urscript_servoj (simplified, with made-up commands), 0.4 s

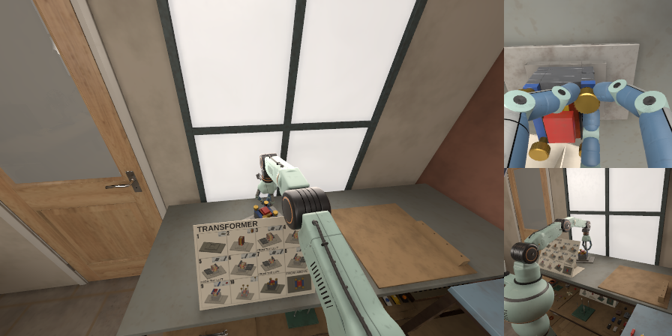R joints -3 65 36 0 75 101, 698 37 102, -1 0 -100, -14 -99 0, 17, tips 0 -17 145, 14 6 145, -13 12 146. Torso joints 321. Base. Camera 56 198 734, 84 -11 -53, -13 -99 0
servoj([-0.0534, 1.1367, 0.6294, -0.0043, 1.3125, 1.7694])
rq_move(224)
set_thumb([0.000, -0.017, 0.145])
set_index([0.014, 0.006, 0.145])
set_middle([-0.013, 0.012, 0.146])
set_torso([0.321])
set_base([0.000, 0.000, 0.0000])

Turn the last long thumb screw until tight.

servoj([-0.0532, 1.1350, 0.6333, -0.0041, 1.3105, 1.7689])
rq_move(215)
set_thumb([0.001, 0.010, 0.129])
set_index([-0.024, -0.003, 0.117])
set_middle([0.014, -0.019, 0.117])
set_base([0.000, 0.000, 0.0002])
